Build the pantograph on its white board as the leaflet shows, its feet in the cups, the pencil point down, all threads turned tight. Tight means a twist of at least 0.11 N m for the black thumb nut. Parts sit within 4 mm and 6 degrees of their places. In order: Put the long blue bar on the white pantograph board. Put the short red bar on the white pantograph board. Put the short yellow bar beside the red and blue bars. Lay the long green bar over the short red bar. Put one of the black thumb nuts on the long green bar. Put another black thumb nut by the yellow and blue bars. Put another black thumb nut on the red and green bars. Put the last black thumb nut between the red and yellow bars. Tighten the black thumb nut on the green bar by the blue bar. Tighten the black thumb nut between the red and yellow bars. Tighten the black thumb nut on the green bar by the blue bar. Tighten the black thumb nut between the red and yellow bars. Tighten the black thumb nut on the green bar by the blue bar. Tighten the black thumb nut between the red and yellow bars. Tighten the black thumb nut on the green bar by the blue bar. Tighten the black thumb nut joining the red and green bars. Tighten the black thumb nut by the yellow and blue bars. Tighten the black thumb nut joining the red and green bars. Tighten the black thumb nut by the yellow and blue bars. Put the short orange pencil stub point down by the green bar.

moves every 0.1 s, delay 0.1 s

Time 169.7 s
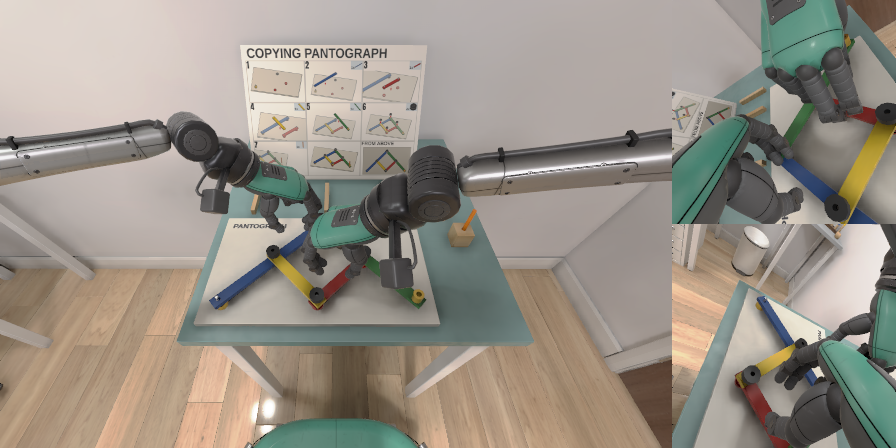C550 R499596308502600499401502516033t515523624i523571625m507571625r490540566l478539559e598525283 L476596332499600501409500459034t516477624i524428625m506428625r490459566l478461559e386532274 E500540

R507500507499460500500 L490500489499459499500e488508485
R508500507499457501500 L488500489500456500500
R508501507500454501500 L488500489500454500500
R508500509500453501500e470508518 L488499489501452500500
R508500509500453500500e465503519 L489504490500457500500
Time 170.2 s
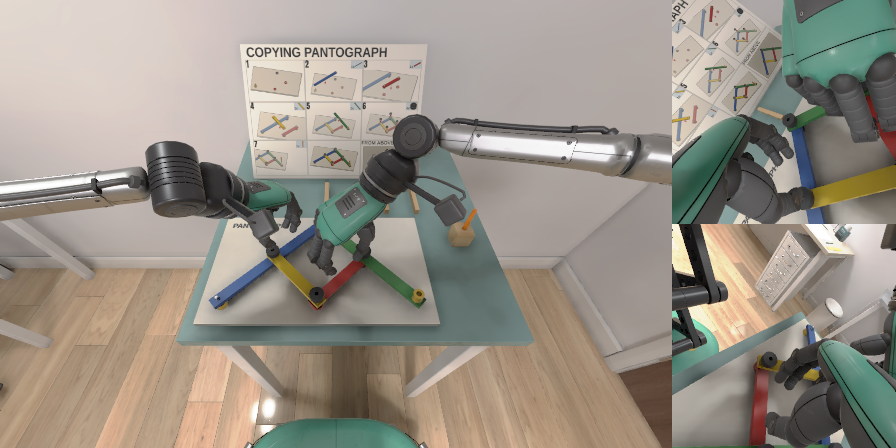C550 R502596311501600499412501452033t515523624i523571625m507571625r490540566l478539559e593535287 L471596326500600500453500412034t516477624i524428625m506428625r490459566l478461560e383534269 E500540

R508499509501452500500e463501518 L491509492500465500500
R508501508501452499500e461500517 L494515495500478501500
R508501509500452499500e460494515 L498517497500490501500
R508500509500453499500e463492512 L499513500
R508499509501453499500e466493509
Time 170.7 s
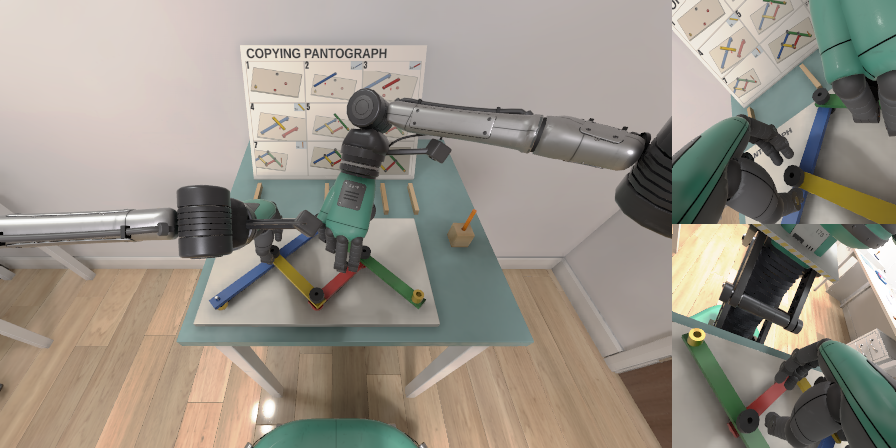C550 R506596317500600499484499401033t515523624i523571625m507571625r490540566l478539559e572534297 L467602322500600500502500400034t516477624i524428625m506428625r490459566l478461560e387539273 E500540

R509500509501452499500e471493506 L500501500
R509500509501452499500e475488504
R508505508501458499500e481490503
R506510507501468499500e488495501
R504514504501480499500
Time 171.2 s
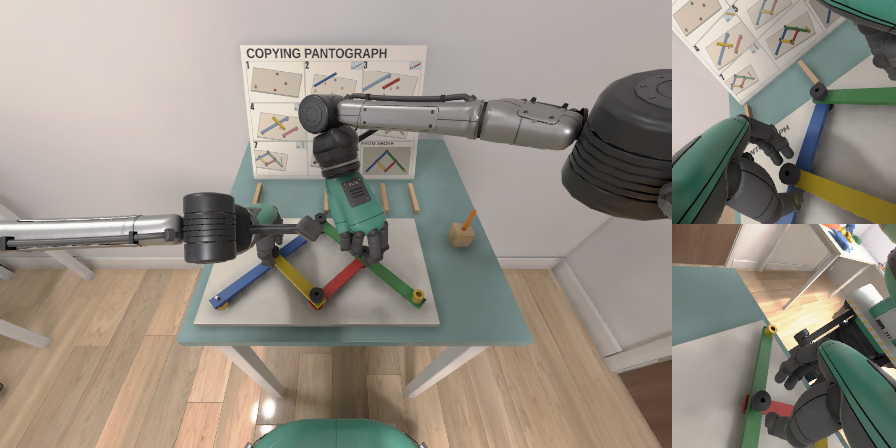C550 R510597321500600498558499418033t515523624i523571625m507571625r490540566l478539559e561531299 L467603322500600500502500400034t516477624i524428625m506428625r490459566l478461560e387539274 E500540

R502516502
R501513500
R500506500501500500500
hold
hold
